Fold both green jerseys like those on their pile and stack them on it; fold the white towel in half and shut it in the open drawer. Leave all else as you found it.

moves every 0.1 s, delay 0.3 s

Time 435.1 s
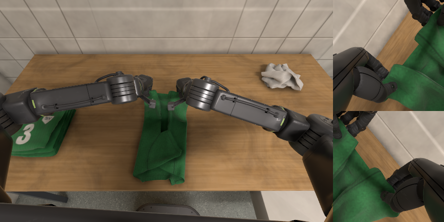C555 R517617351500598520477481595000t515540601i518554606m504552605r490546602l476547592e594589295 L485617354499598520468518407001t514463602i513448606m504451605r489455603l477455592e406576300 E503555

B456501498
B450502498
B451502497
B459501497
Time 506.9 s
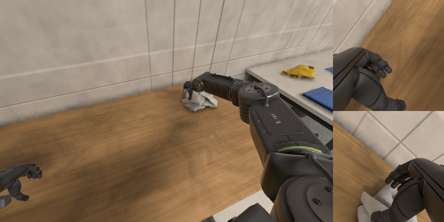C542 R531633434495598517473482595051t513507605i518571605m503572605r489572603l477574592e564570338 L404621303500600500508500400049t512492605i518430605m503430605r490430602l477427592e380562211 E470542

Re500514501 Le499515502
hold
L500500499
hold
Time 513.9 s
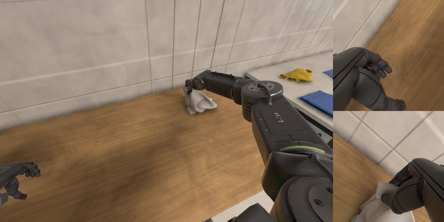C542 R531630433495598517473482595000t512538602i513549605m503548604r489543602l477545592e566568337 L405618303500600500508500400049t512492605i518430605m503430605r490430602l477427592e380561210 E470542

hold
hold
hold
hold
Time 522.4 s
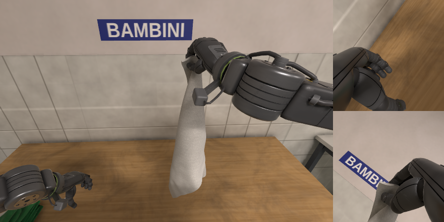C530 R516525353469553579481415550000t513539601i514550605m503548605r489543602l477545592e607541300 L434624331500600500474500404049t512492605i518430605m503430605r490430602l477427592e380565252 E490530

hold
hold
hold
hold
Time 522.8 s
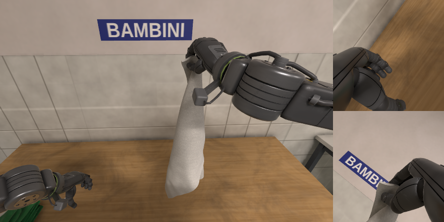C530 R516525353469553579481415550000t513539601i514550605m503548605r489543602l477545592e607541300 L434624331500600500474500404049t512492605i518430605m503430605r490430602l477427592e380565252 E490530

hold
hold
hold
hold
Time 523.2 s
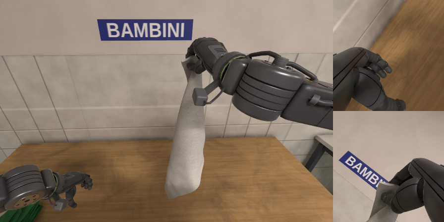C530 R516525353469553579481415550000t513539601i514550605m503548605r489543602l477545592e607541300 L434624331500600500474500404049t512492605i518430605m503430605r490430602l477427592e380565252 E490530

hold
hold
hold
hold
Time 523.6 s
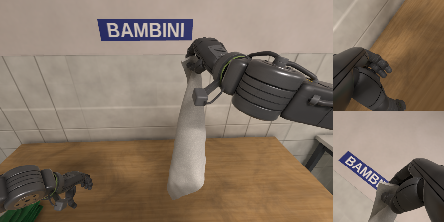C530 R516525353469553579481415550000t513539601i514550605m503548605r489543602l477545592e607541300 L434624331500600500474500404049t512492605i518430605m503430605r490430602l477427592e380565252 E490530

hold
hold
hold
hold
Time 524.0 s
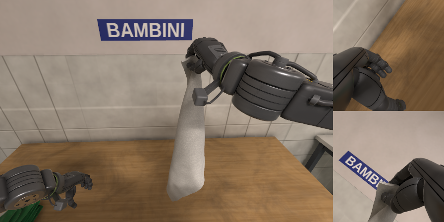C530 R516525353469553579481415550000t513539601i514550605m503548605r489543602l477545592e607541300 L434624331500600500474500404049t512492605i518430605m503430605r490430602l477427592e380565252 E490530

hold
hold
hold
Lr500499500
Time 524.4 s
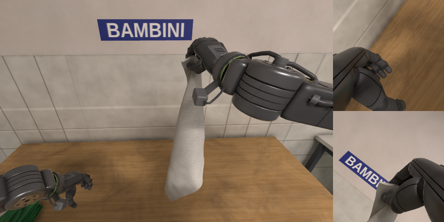C530 R516525353469553579481415550000t513539601i514550605m503548605r489543602l477545592e607541300 L434624331500600500474500404049t512492605i518430605m503430605r490430602l477427592e380565252 E490530

R501499499500498500500 L501498499500500498500
R501499499500496500500 L503496500500500496500t500501500
R500499500499494500500 L504495500500499493500
R500500500499491500500 L505494500501499491500i500499500m500499500l500499500
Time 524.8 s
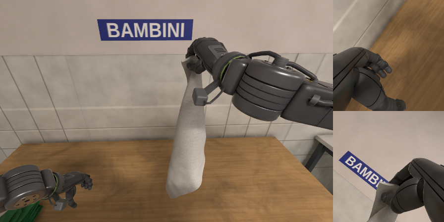C530 R516525353469553579481415550000t513539601i514550605m503548605r489543602l477545592e607541300 L434624331500600500474500404049t512492605i518430605m503430605r490429602l477427592e380565252 E490530

R500500501499489500500 L506492501501499488500
R500499501499488499500 L507491501501499487500t500501500r500499500
R500499501499488499500 L508490501500498486500
R500499501499487499500 L508491501500498486500i500499500
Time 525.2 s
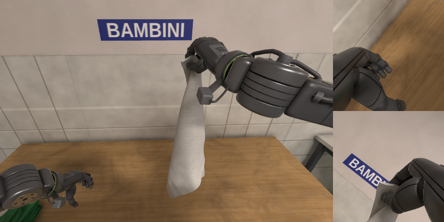C530 R516525354463554576477416549000t513539601i514550605m503548605r489543602l477545592e610543297 L436622332509600500474503403050t512492605i518429605m503429605r490429602l477427592e379565251 E490530

R500499501498487499500 L507491501500498486500
R500499501498487499500 L507491501501498486500m500499500l500499500
R500499501499487499500 L507491500501498486500
R499499501499487499500 L507491500500499486500t500501500r500499500
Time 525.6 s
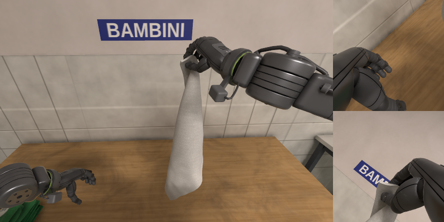C530 R515525354453556569468417546000t513539601i514550606m503548604r489543602l477545592e613545295 L439619333525597501477507403052t512493605i518429605m503429605r490428602l477426592e378566249 E490530

R500499501499487499500 L507491500500499487500
R500499501498488499500e503495495 L507490501500498487500i500499500m500499500
R500499501498488499500 L507490500500498487500
R499499501499488499500 L507491500500498487500t500501500r500499500
